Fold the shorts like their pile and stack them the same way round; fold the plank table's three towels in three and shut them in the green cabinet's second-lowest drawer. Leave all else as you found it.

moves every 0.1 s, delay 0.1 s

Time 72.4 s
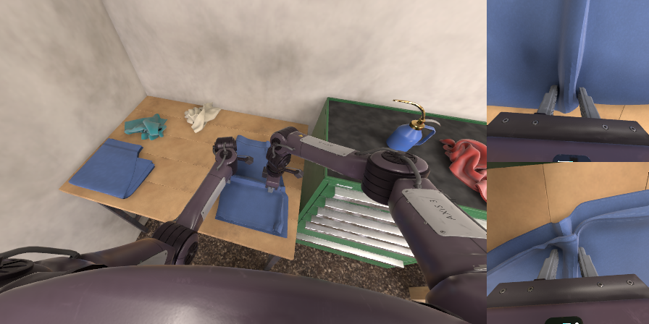C554 R529683346500600500476500403033e573581297 L483683358500600501476501403034e459617272 E506554

L499505498499500501497
R501503498500500500497
L498504498500500500497
R501503498500500499497
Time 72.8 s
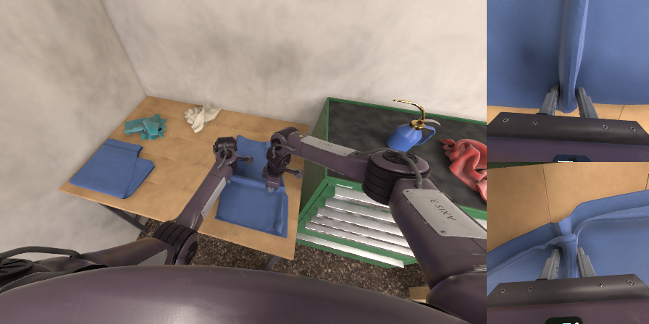C554 R529683346500600500476500403029e573581297 L483683358500600500476500403030e459617273 E506554

L499505498500500500497
R500504498499500500497
L499505498499500501497
R501503499500500500497
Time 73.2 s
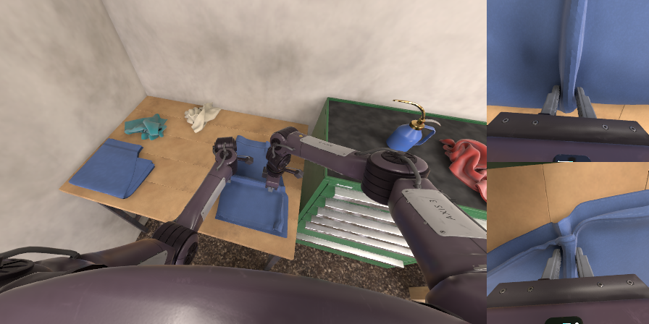C554 R529683346500600500476500403025e573581297 L483683358500600500476501403026e459617272 E506554

L499504499500500500497
R500503498500500500497
L499505498500500500497
R501504498500500500497
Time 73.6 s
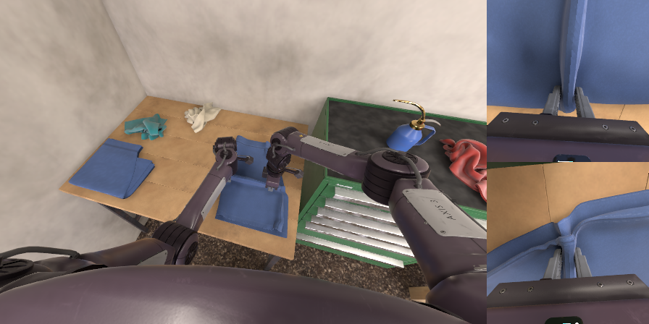C554 R529683346500600500476500403021e573581297 L483683358500600500476500403023e459617272 E506554

L498504498500500500497
R501503498499500499497
L499504499499500500497
R500504499500500500497
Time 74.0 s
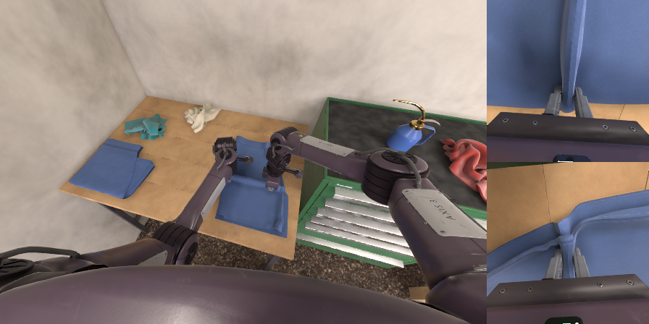C554 R529683346500600500476500403017e572581297 L483683358500600500476500403019e459617272 E506554

L499504498500500501497
hold
L499504498500500500497
hold
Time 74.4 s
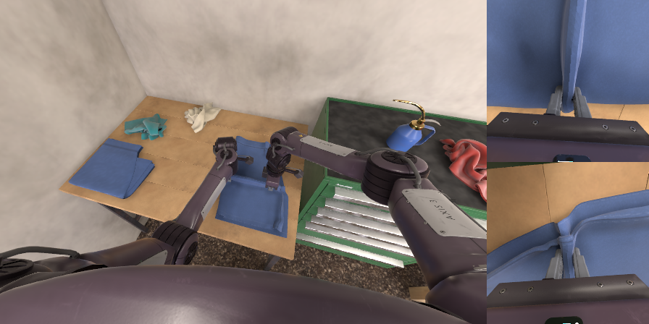C554 R529683346500600500476500403016e572581297 L483683358500600500476500403017e459617273 E506554

hold
R501503498500500500492 L499504498500500500492
R501503498500500500492 L499504498500500500492
R500504498500500500492 L499505499500500500494
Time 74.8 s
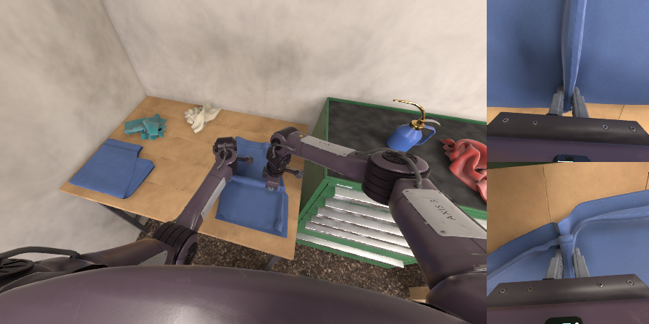C554 R529683346500600500476500403016e573581297 L483683357500600501476501403012e459617272 E506554

L499504499499500500494
L498504498499500500494
R501504498499500499493
R501503498499500499493
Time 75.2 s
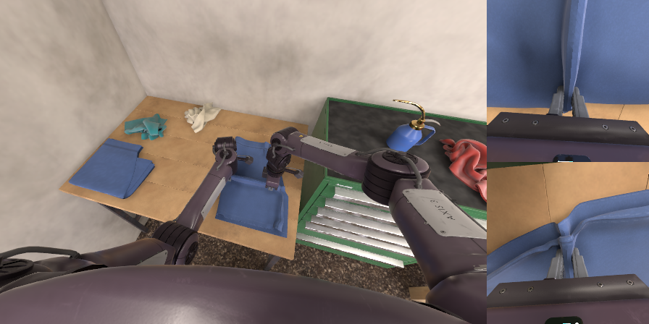C554 R529683346500600500476500403013e573581297 L483683357501600500476500403012e459617272 E506554

R500503498500500500493 L499505499500500501500
hold
hold
R501500498 L498500499501500500500
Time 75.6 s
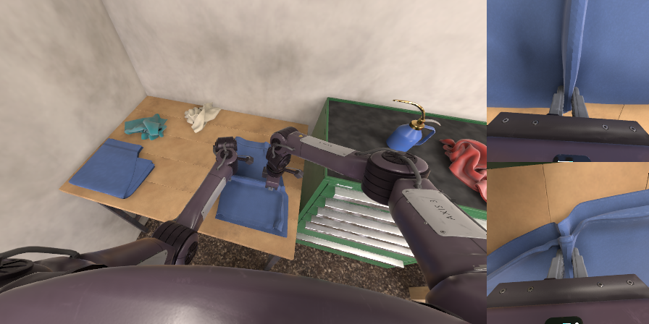C554 R529683346500600500475500403013e573581297 L483683358500600500476500403012e459617273 E506554

R501495498501500500500 L498495498
R500488498502500499500 L499489498502500499500
R500482497503500499500 L499483498503501499500
R501480498503500499500 L499480498504501499500
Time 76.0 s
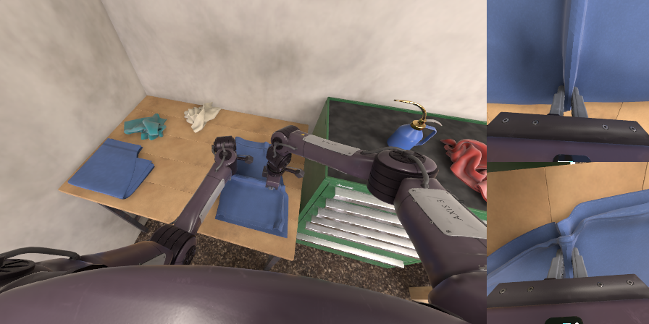C554 R529679345501600502476502403013e575579296 L483680356501600502476503403010e458618270 E506554

R500480499504500499500 L499480499504500499500
R500480500505500499500 L499481501505500499500
R501480501506499498500 L499481502506500498500
R501481501506500498500 L500481501506500498500
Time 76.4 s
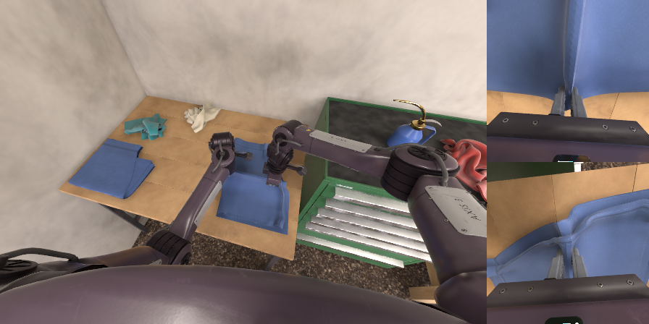C554 R529671346502600509476510403013e581576296 L483671357503599510475510404008e455620267 E506554

R501481500506500498500 L500480500506500499500
R501481501507500498500 L500480501507500499500
R501481501507500498500 L499481501507500498500
R500482500506500498500 L500482501506500498500
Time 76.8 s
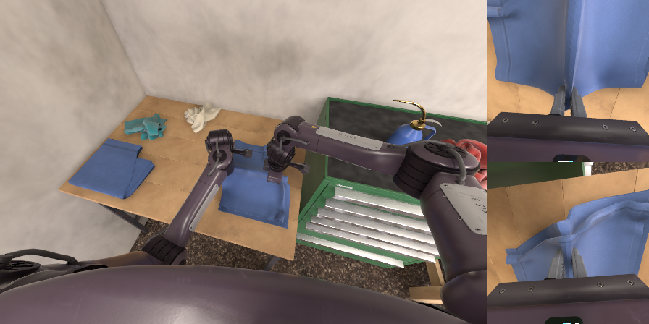C554 R529663346505598520476520405013e585573295 L483663358505598520476520405008e452621264 E506554

R500482500506500498500 L499483501506499499500
R501486501505500499500 L499486501505500499500
R501490500503500499500 L499489500504500499500
R500494499 L500494500
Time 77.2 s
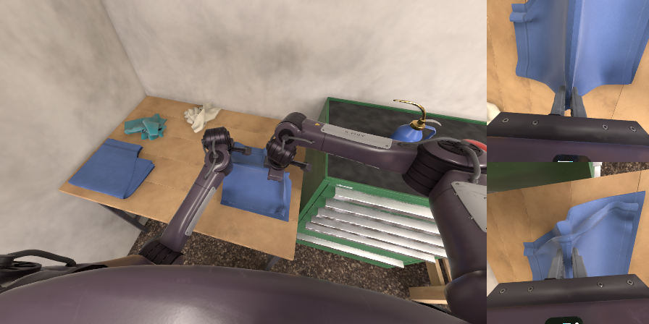C554 R529656347506596528477528407012e588570295 L483656358507596528476529407008e451622262 E506554

hold
hold
hold
hold
R501494499501500500500e499494502 L500493499501500500500
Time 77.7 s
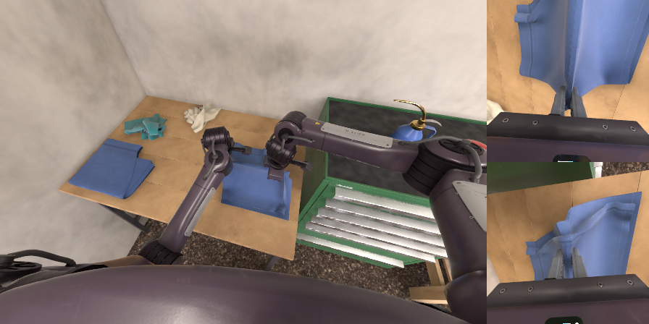C554 R529655347507596528477529407012e588570295 L483655359507596529477530407008e450622262 E506554

R501487500502500499500 L500486500502500500500
R501481501503500499500e501486503 L500481501503500499500
R500477501504500499500e501479504 L500477502504500499500
R500473502504500499500e499472505 L499473502504500499500
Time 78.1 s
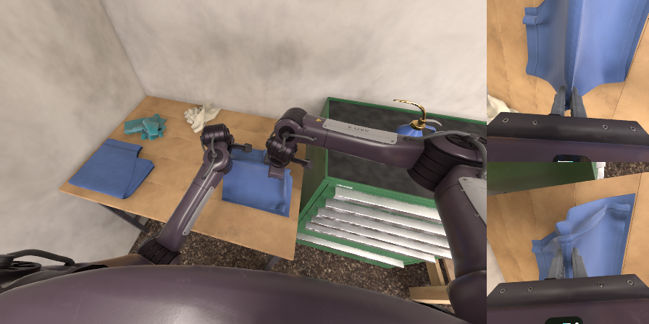C554 R529650348508595531477532408012e588565296 L484650359508595531477532408008e449622262 E506554

R500470503505500499500e497468504 L499470503504500499500
R499469503505500498500e496466504 L499469504505500499500e496497510
R499470504505500498500e493466504 L499470505506500499500
R499472504505500498500e493469502 L498472504505500499500
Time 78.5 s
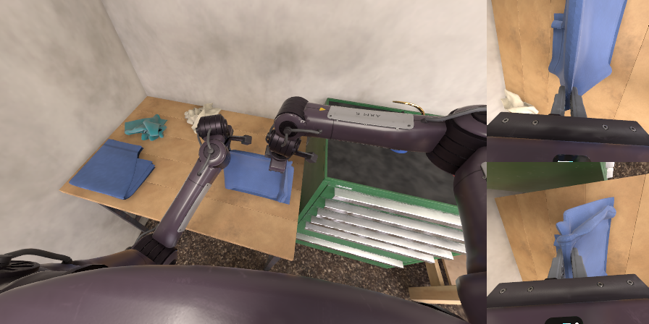C554 R529639350509592538478539411011e588552297 L484639361510592537478539411008e446621265 E506554

R498472504505500499500e493472501 L498472504505500499500
R497476504505500499500e494479500 L498475504505500499500
R497478505505500498500e493482500 L497478505505500498500
R496479505505500498500e489482501 L495479506505500498500
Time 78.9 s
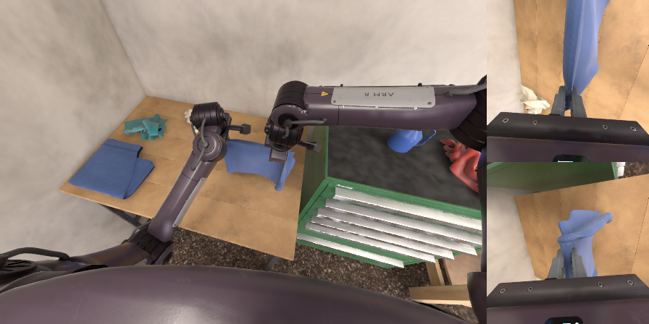C554 R529627352511589545479546414011e586539297 L483627363511589544478546414008e444620269 E506554

R493479507504500499500e489484501 L493479508505500499500
R490481509504500499500e487488502 L490481510504500499500
R487482512504500499500e482487503 L487482512504500499500
R485482514504500499495e478485503 L485482514504500499500
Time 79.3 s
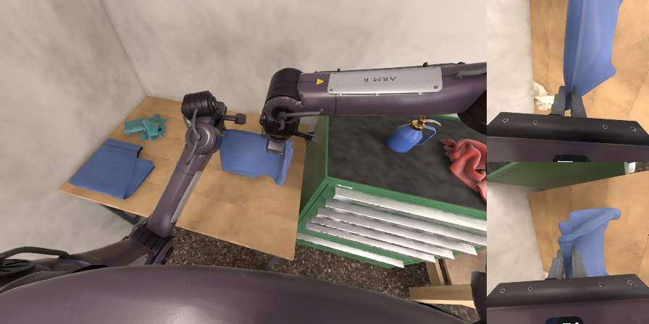C554 R526618356512585551480552417010e581532298 L480618367513585550479552417008e445619271 E506554

R483482516505500499495e477488503 L483482515505500499500
R481484517505500499495 L481484516505500499500
R480484518504500499500 L479484518504500500500
R478485519504500499500 L478485520504499500500
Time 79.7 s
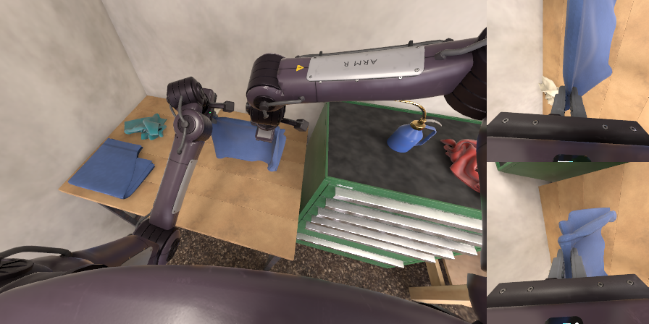C554 R518611363514582556480558421010e572527299 L473610374515582556480558421008e448618274 E506554

R477488519504500499500 L477488520505499499500
R479490517504500499500 L478490518504500499500
R482492514504500499500 L481492515503500499500
R486494511 L486493511503500500500
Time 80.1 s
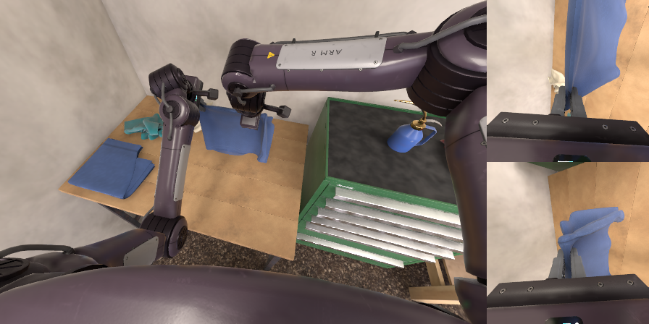C554 R508605372515578560481562424009e561527300 L463606383515578560481562424008e453615278 E506554

R490496508502500500500 L489495508503500500500
R496497504 L495497504
L499498500
hold
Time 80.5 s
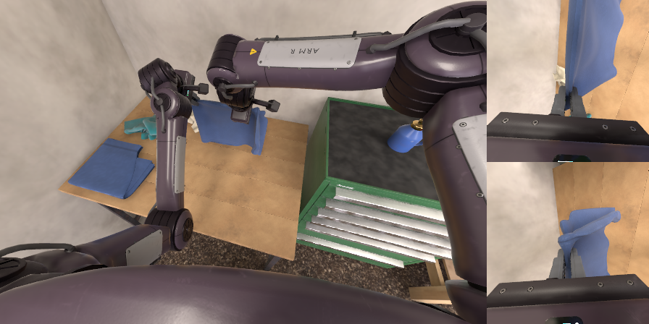C554 R503604376516577562482564426009e555528301 L458604388516576562481564426008e456613280 E506554

hold
hold
hold
hold
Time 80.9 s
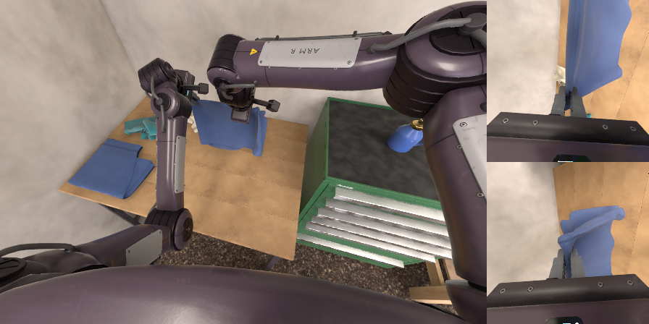C554 R503604376515576563482564426009e555528301 L458604388516576562481564426008e456613280 E506554

hold
hold
hold
hold
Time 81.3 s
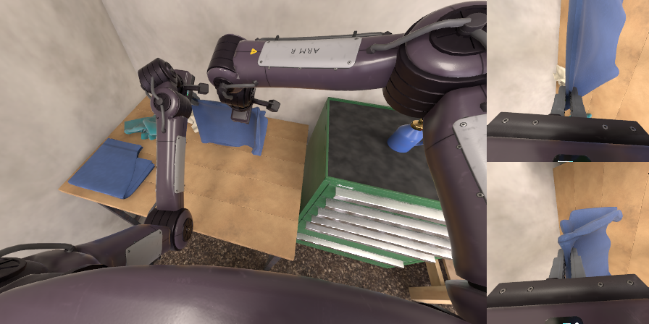C554 R503604376515576563482564426009e555528301 L458604388516576562481564426008e456613280 E506554

hold
hold
hold
hold
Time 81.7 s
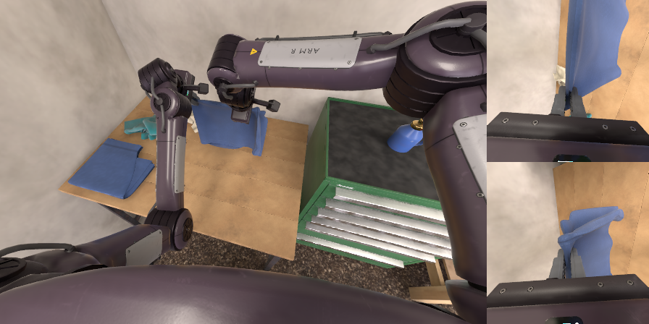C554 R503604376515576563482564426009e555528301 L458604388516576562481564426008e456613280 E506554

hold
B500502500
B500507500
B500513500
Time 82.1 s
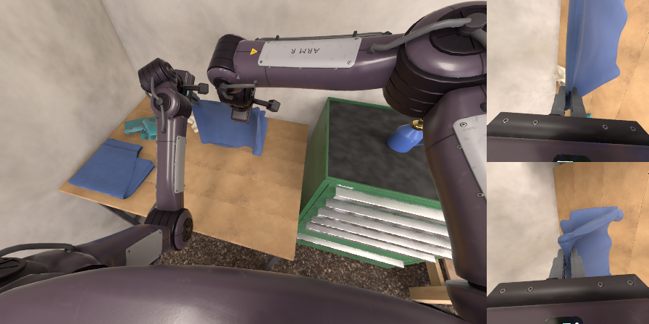C554 R503604376515577563481564426009e555528301 L458604388516576562481564426008e456613280 E506554

L498499499 B500520500
B500527500
B501534499
B501539499
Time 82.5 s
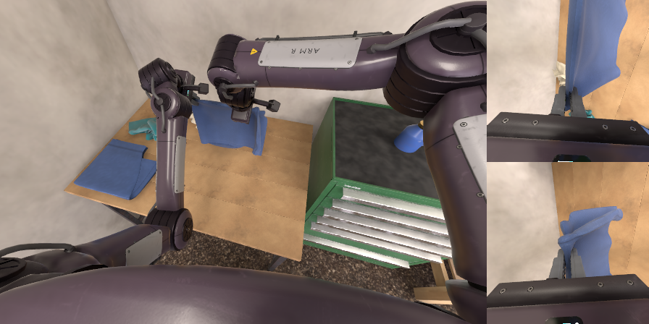C554 R503604376515577563481564426009e554528301 L457604388516577562481564426008e455613280 E506554

B500544500
B500548500
B501552500
B501556500
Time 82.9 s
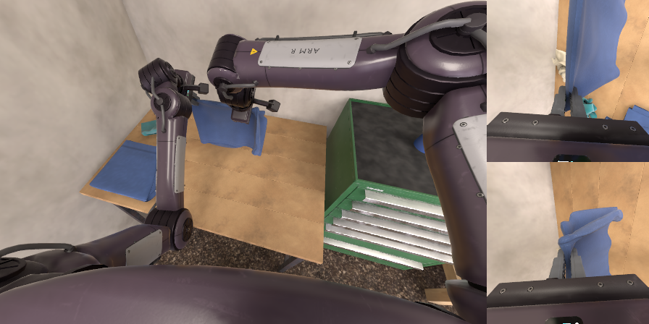C554 R503604376515577563481564426009e555528301 L458604388516576562481564426008e455613280 E506554

B500559499
R499499499 B500560499
B501561500
B501561500
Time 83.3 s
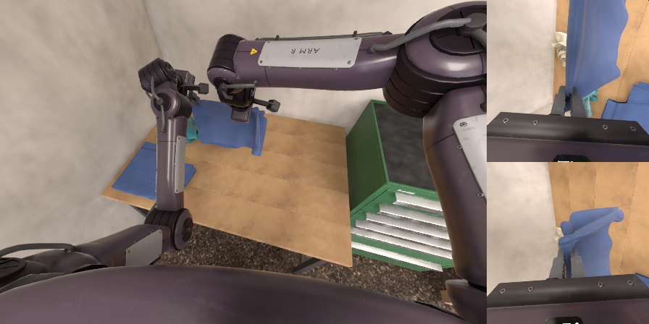C554 R503604376515577563481564426009e555528301 L458604388516576562481564426008e456613280 E506554

B500561499
B500561499
B501559499
B501556500
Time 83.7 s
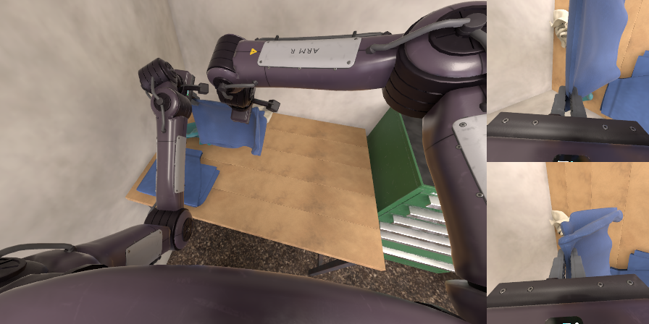C554 R503604376515577562482564426009e555528301 L458604388516576562481564426008e456613280 E506554

B500552500
B500548499
B501543499
B501538500
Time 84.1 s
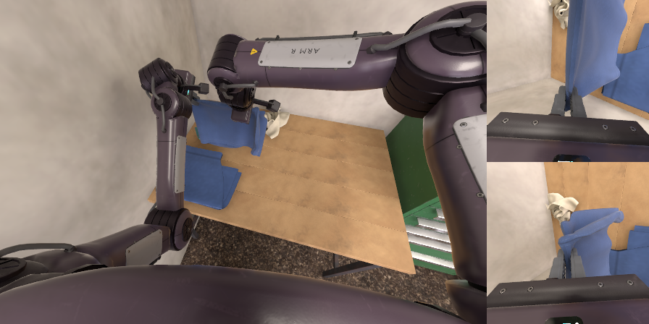C554 R504604376516577562482564426009e556528300 L458604388516576562481564426008e457613280 E506554

B500533500
B500527500
B500521500
B500515500
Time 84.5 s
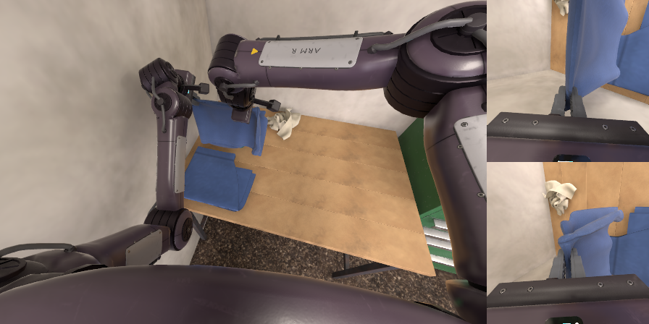C554 R504604376516577562482564426009e556528300 L458604388516576562481564426008e457613280 E506554

B500508500
hold
hold
hold
